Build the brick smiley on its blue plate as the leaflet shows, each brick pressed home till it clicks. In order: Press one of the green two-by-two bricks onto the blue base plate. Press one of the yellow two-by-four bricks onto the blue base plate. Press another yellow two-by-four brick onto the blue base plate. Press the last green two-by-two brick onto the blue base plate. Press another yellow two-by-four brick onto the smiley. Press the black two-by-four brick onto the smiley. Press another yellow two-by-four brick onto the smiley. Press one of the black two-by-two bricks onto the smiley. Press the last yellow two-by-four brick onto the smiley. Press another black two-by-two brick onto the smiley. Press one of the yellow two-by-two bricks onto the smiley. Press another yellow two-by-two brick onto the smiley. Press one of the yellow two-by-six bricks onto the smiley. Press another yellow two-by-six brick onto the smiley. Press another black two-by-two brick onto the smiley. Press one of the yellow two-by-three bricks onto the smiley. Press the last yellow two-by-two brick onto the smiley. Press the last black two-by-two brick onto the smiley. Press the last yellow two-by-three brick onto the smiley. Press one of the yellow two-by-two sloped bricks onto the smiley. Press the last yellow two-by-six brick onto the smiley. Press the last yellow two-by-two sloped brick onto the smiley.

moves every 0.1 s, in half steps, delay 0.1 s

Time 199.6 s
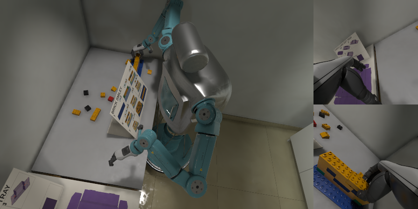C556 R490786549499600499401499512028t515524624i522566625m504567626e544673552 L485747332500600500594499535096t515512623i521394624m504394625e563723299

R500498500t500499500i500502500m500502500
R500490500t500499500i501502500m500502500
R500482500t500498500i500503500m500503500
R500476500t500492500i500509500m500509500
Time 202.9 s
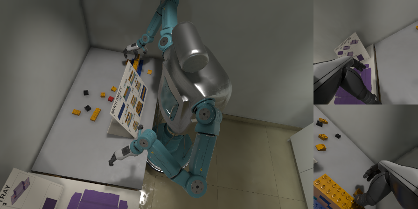C556 R475779539494600500401494510053t515513624i521580626m504581625e536668551 L485747332500600500593499535096t515512623i521394624m504394625e563723299

R410524446500496500500
R413526442500496500500
R415528439500496500500
R418528433500494498500
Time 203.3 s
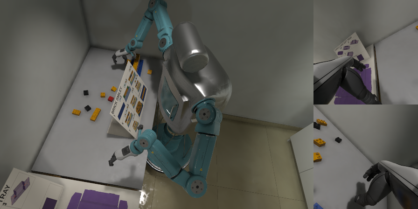C556 R457784527494600499400494508053t515513624i521580626m504581625e518677551 L485747332500600500594499535096t515512623i521394624m504394625e563723299

R421526429500492498500
R426526426500490500500
R428524424502490500500
R429522421500490500500
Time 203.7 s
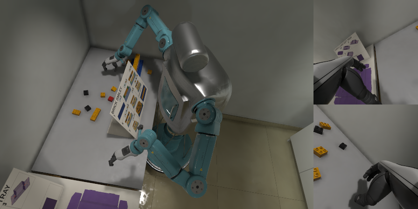C556 R440790512495600499400495501053t515513624i521580626m504581625e507691548 L485747332500600500594499535096t515512623i521394624m504394625e563723299

R429518419500488498500
R431514417500488498500
R434508415500486498500
R434504415502486498500
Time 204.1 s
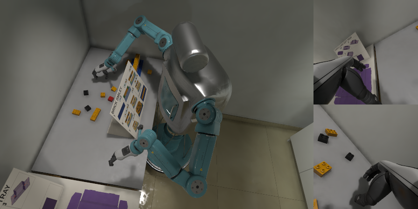C556 R426794494497600499400497493053t515513624i521580626m504581625e497706541 L485747332500600500593499535096t515512623i521394624m504394625e563723299

R432498415502486500500
R433492419500486500500
R434488427500486498500
R442488439500488498500
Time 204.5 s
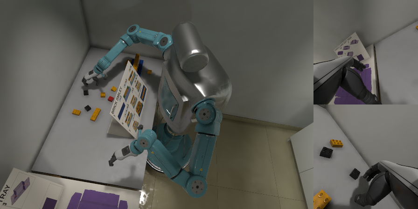C556 R412793477499600499401499483053t515513624i521580626m504581625e487716529 L485747332501600500593499535096t515512623i521394624m504394625e563723299

R453494455500490500500
R470500474500492500500
R486502489
hold
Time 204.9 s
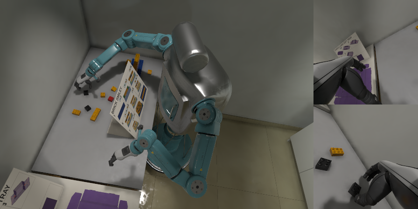C556 R403792469500600500403500476053t515513624i521580626m504581625e479719519 L485747332500600500594499535096t515512623i521394624m504394625e563723299

hold
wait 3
R500502502
hold
hold
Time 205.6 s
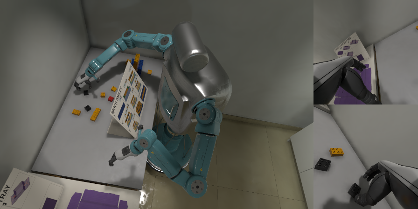C556 R403792469500600500403500476053t515513624i521580626m504581625e479719519 L485747332500600500594499535096t515512623i521394624m504394625e563723299

hold
R502526498t500505500i500495500m500495500
R502550498502498500500
R500552500i500495500m500495500
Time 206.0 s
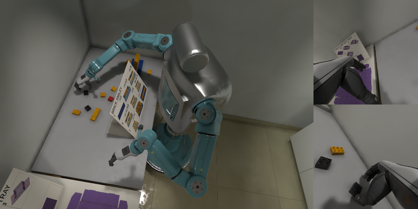C556 R403796469500600500403500476049t515515624i521578626m504578625e479720518 L485747332500600500594499535096t515512623i521394624m504394625e563723299

R500538500t500504500i500494500m500495500e497512485
R500522500t500504500i500494500m500495500
R498510500t500504500i500494500m500495500
Rt500504500i500494500m500495500
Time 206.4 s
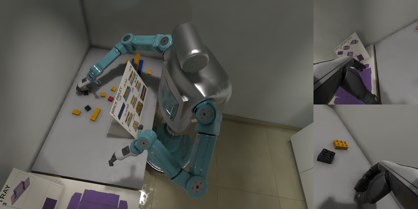C556 R403803469500600500403500475037t515520624i521571626m504572625e479723515 L485747332500600500593499535096t515512623i521394624m504394625e563723299

Rt500505500i500494500m500495500
R500500500t500505500i500494500m500495500
Rt501500500i500499500m500495500
Rt500502499i500497499m500500499
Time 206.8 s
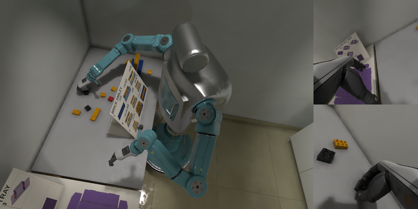C556 R403803469500600500403500475029t515522625i521566626m504567626e479723515 L485747332500600500594499535096t515512623i521394624m504394625e563723299

Rt501509498i500494498m500499499
Rt501516497i500490498m500498499
Rt501518496i499489497m501495499
hold
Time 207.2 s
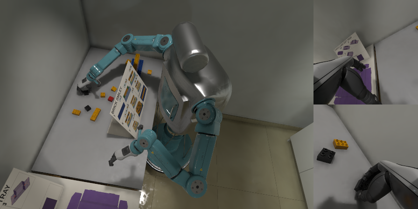C556 R403803469500600500403500475027t515524624i521565626m504567625e479723515 L485747332500600500594499535096t515512623i521394624m504394625e563723299

Ri499488496m500494498
R500496500
R500472500t502517496
R499450504
R516450513500504502500
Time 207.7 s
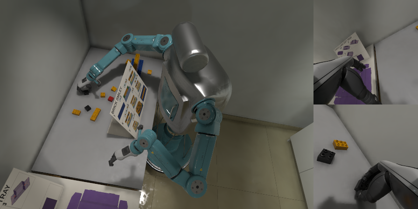C556 R403801469500600501403500475027t515524624i521565626m504566625e479723516 L484747332501600500594499535096t515512623i521394624m504394625e563723299

R536466527500506500500
R556480540500508500500
R567490548500508500500
R561496543498506500500
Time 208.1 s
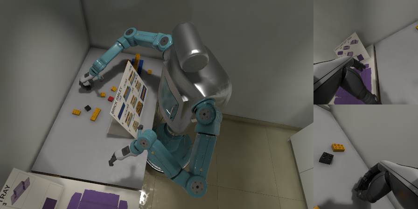C556 R410793474499600501402499479027t515524624i521565626m504566625e483718525 L485747332500600500594499535096t515512623i521394624m504394625e563723299

R545500530498506498500
R524502516500504498500
hold
R502500500
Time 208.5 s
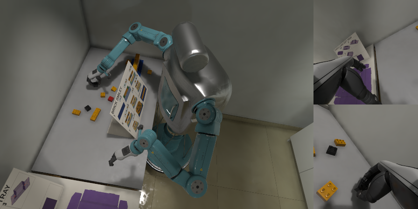C556 R419793481499600500401499483027t515524624i521565626m504566625e490714533 L485747332500600500594499535096t515512623i521394624m504394625e563723299

hold
hold
R498494500 L500494500
R498480500e508494499 L500482500e500496510
R500464500e516488499 L502464500e503486517
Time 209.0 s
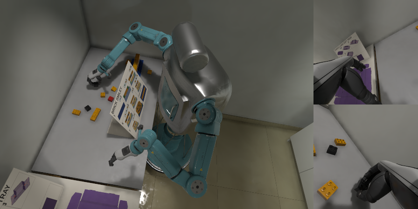C556 R420792481499600500401500483027t515524624i521565626m504566625e490714533 L485747332500600500593499535096t515512623i521394624m504394625e563723299

R502452500e520482500 L502450500e503476519
R502446500e520480500 L502446500e497472518
R498450500e519480497 L498452500e499472516
R498456500e517480495 L498456500e499470516
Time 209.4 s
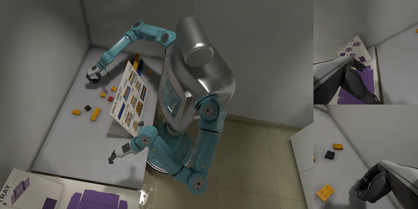C556 R420782481499600500401499483027t515524624i521565626m504566625e493710533 L485737332500600501593499535096t515512623i521394624m504394625e563719303

R500464500e516484493 L500462500e503472515
R502478500e516494489 L500476500e505480515
Re514508492 Le504498513
hold
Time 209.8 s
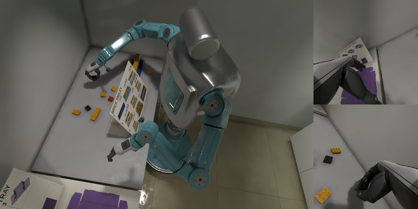C556 R420775481500600500401500483027t515524624i521565626m504566625e497707532 L485729332501600500593499535096t515512623i521394624m504394625e564713306

hold
hold
hold
R518480513500504500500
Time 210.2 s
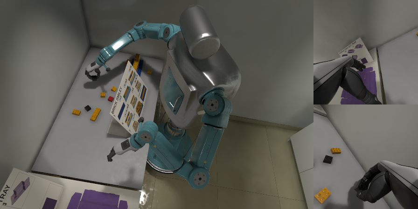C556 R419775481500600500401500483027t515524624i521565626m504566625e498708531 L485730332501600500594499535096t515512623i521394624m504394625e564714307

R538462527500508500500
R558454543500512500500
R572456553500512500500
R581462559500510500500
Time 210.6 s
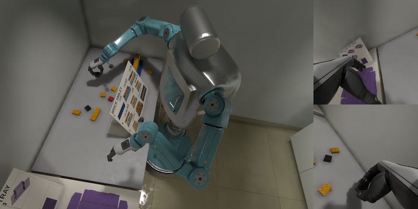C556 R426768486499600500401499488027t515524624i521565626m504566625e502701539 L485729332500600500594499535096t515512623i521394624m504394625e564714307

R585468560498510500500
R587476560498510498500
R589486562500510498500
R589494562500510498500
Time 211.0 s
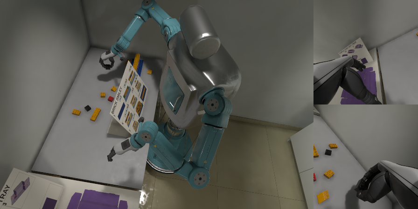C556 R444762499498600500400498496027t515524624i521565626m504566625e508675548 L485729332500600500594499535096t515512623i521394624m504394625e564714307

R590500565498510498500
R590508565498512498500 L500500500
R588518564500512498500
R585528562500512498500
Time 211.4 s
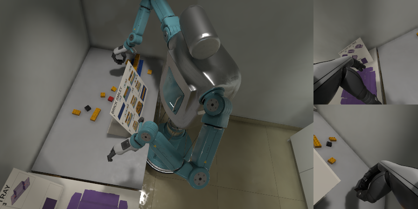C556 R463761512499600500400499503027t515524624i521565626m504566625e511655548 L485729332500600501594499535096t515512623i521394624m504394625e564714307

R583536559500510498500
R576544554500510500500
R565548546500510500500
R547548535500508498500
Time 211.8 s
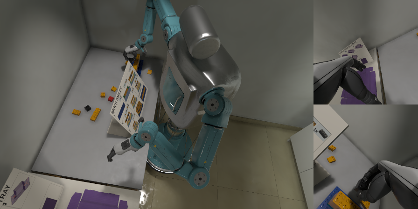C556 R480769524499600500401499511027t515524624i521565626m504566625e515655549 L485729332500600501594499535096t515512623i521394624m504394625e564714307

R529542519500506498500
R513526508
hold
hold
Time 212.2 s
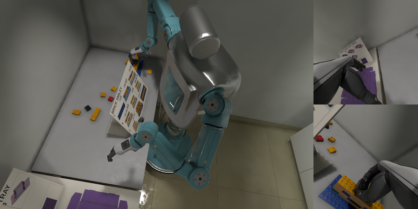C556 R487777529500600499401500516027t515524624i521565626m504566625e515662550 L485730332500600500594499535096t515512623i521394624m504394625e564714307

hold
hold
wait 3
R498512500500496500500
R498524500498494500500
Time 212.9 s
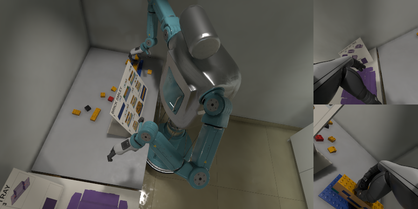C556 R487777529500600500401500515027t515524624i521565626m504566625e515662550 L485729332500600500594499535096t515512623i521394624m504394625e564714307

R500522500
R500512500
hold
hold
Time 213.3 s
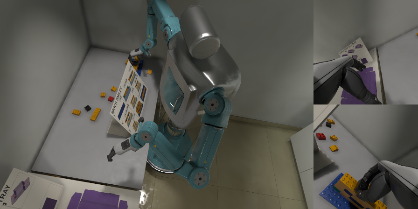C556 R487781529500600499401500513027t515524624i521565626m504566625e514665551 L485729332500600500594499535096t515512623i521394624m504394625e564714307

hold
R500504500t502524493i500484495m501493498
R500508500t502526492i500483494m501493497
R502512500
R502514500m500492497
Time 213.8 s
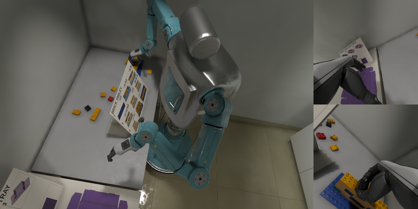C556 R487782529500600499401500513026t515524624i522564625m504566625e514666551 L485729332500600500594499535096t515512623i521394624m504394625e564714307

R504518501
R504522501
Rt503526492
hold
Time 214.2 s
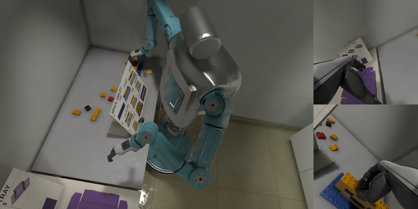C556 R487782529499600499401499513026t514524624i522564625m504565624e514667551 L485730332500600501594499535096t515512623i521394624m504394625e564714307

hold
R506520501t504531490i498480493m500491497
R506522501t504532489
Ri498479492
R506522501
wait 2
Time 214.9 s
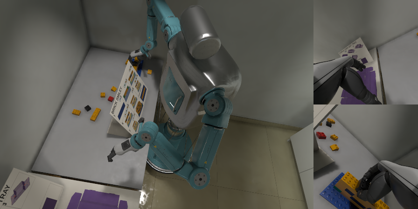C556 R487783529499600499401499513026t514524624i521564625m504565624e514668551 L485730332500600501594499535096t515512623i521394624m504394625e564714307

R504510503t504528491i499482494m501492498
R502498502t503525493i499484495m501493498
R500494502t503523493i499485495m500493498
R500492500t502521494i499486495m500494498
Rt502520495i499486496
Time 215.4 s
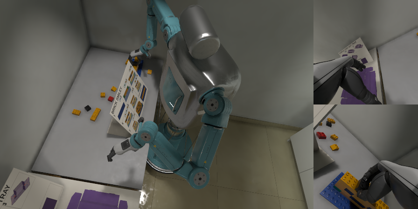C556 R487782529500600499401500513026t514524624i522564625m504566625e514667551 L484729332501600500594499535096t515512623i521394624m504394625e564714307

Rt502519495i499487496
Rt502518495
Ri499488496m500495498
hold
R500500500500502500500t502517496
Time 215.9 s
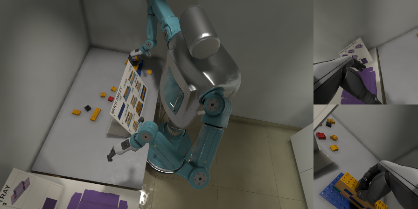C556 R487781529500600499401500513027t514524624i522565625m504566625e514666551 L485729332500600500594499535096t515512623i521394624m504394625e564714307

R502502500498504502500
hold
hold
hold
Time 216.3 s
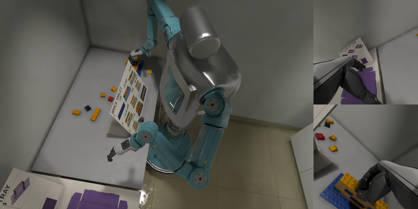C556 R487782529499600498401500515027t514523624i521564625m504566625e514666551 L485729332500600500594499535096t515512623i521394624m504394625e564714307

hold
R498504500500502500500
R496508501
R496506499
R500502498
R503502496
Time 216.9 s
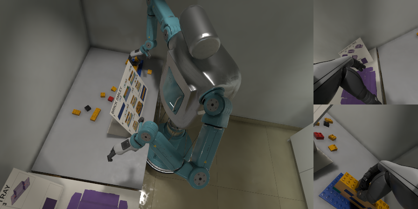C556 R487782529499600498401499516027t514523624i521564625m504566625e514667551 L485729332500600500594499535096t515512623i521394624m504394625e564714307

R505502497
hold
R506500499
R506500501
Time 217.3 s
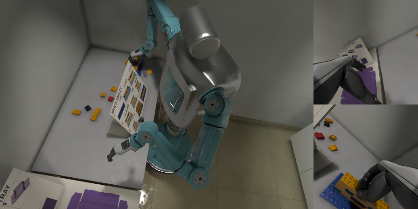C556 R487783529499600498401499516027t514523624i521564625m504566625e514667551 L485729332500600500594499535096t515512623i521394624m504394625e564714307

R501500504
hold
R495500503
hold
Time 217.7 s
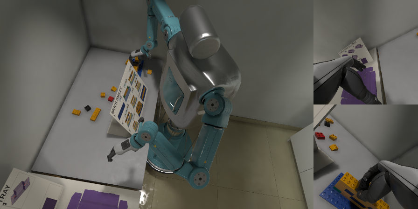C556 R488782529499600498401500516027t514523624i521564625m504566625e514667551 L485729332500600500594499535096t515512623i521394624m504394625e564714307

R498502500
R500504498
R500506498
R500506498
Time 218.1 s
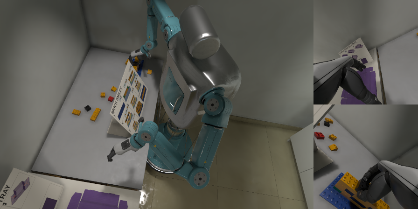C556 R487783529499600498401499516027t514523624i521564625m504566624e514667551 L485729332500600500594499535096t515512623i521394624m504394625e564714307

hold
hold
R502512498t503524493i499485495m500493498
R502518498t504526493i499484495
R502518498
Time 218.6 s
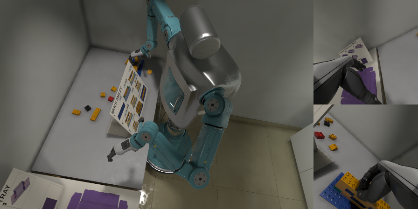C556 R487783529499600498401499516026t514524624i521564625m504565624e514668551 L485729332500600500594499535096t515512623i521394624m504394625e564714307

hold
hold
R500506498t503520495i499488496m500495498
R498500500t501507499i500496499m500498500
R498498500t500499500i500501500m500501500
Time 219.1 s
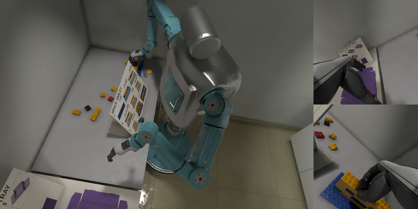C556 R487784529499600498401499516026t514524624i521564625m504565624e514669551 L485730332500600500594499535096t515512623i521394624m504394625e564714307

R498494500t500499500
R500474498t500499500i500502500m500502500
R498452498500504502500t500498500i500502500m500502500
R495448503502518502500t500495500i500507500m500506500
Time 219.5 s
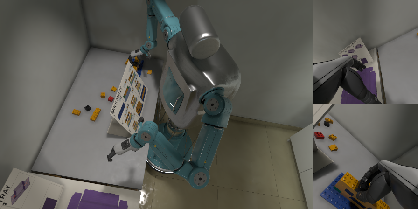C556 R487781529499600498401500516031t514521624i521566625m504567625e514666551 L485729332500600500594499535096t515512623i521394624m504394625e564714307

R494458509502530500500t501490500i500513500m500512500
R491468517500536500500t501487500i500517500m500516501
R486474522500538500500t501485500i500518500m500518501
R484482524500540500500t501490500
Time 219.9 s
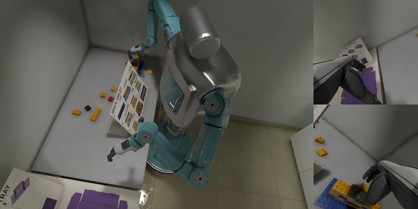C556 R486772531498600499406499534051t514512625i521578626m504578625e515658550 L485729332500600500594499535096t515512623i521394624m504394625e564714307

R483488526500540498500
R483496527500540498500
R481502529500540500500
R481508529500540500500
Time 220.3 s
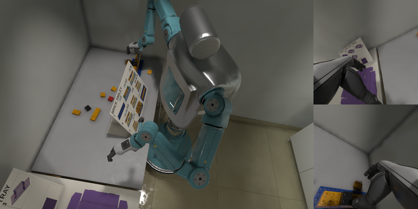C556 R482769536499600499420499559073t515503625i521590626m504591626e516656550 L485729332500600500594499535096t515512623i521394624m504394625e564714307

R481514529500540498500
R481520529502540498500
R481524529502540500500
R481530529500540500500
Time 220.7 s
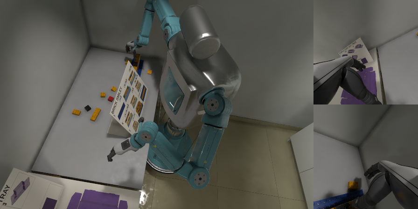C556 R478772543499600500441500580073t515502625i521590626m504591626e514661550 L485729332500600500594499535096t515512623i521394624m504394625e564714307

R481536529500540500500
R483542527500540498500
R483546527500540498500
R486550524502538500500
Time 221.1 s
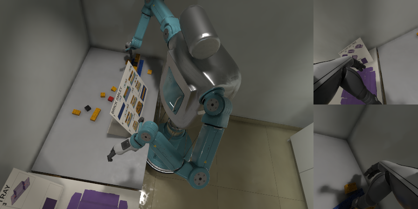C556 R474779549500600500467500594073t515502625i521590626m504591626e512670550 L485729332500600500594499535096t515512623i521394624m504394625e564714307

R486552520502534500500
R491546515500528500500
R495536507500522500500
R497520504500512500500
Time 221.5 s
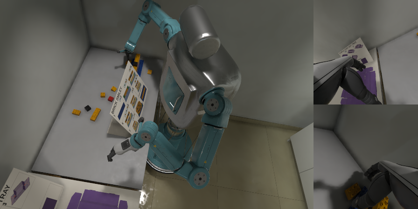C556 R472790553500600500492500600073t515502625i521590626m504591626e509682548 L485729332500600500594499535096t515512623i521394624m504394625e564714307

hold
hold
hold
R500526500t500504500i500496500m501495500
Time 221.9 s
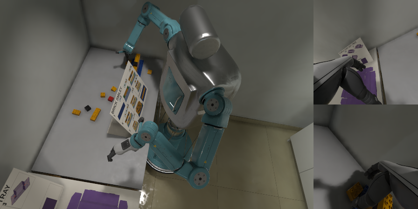C556 R471792554500600500497500600073t515502625i521590626m504591626e508685547 L485729332500600500594499535096t515512623i521394624m504394625e564714307

R500550498
R500552498t500504500i500496500
R500536500t500504500i500495500m500495500
R502522500t500504500m500495500
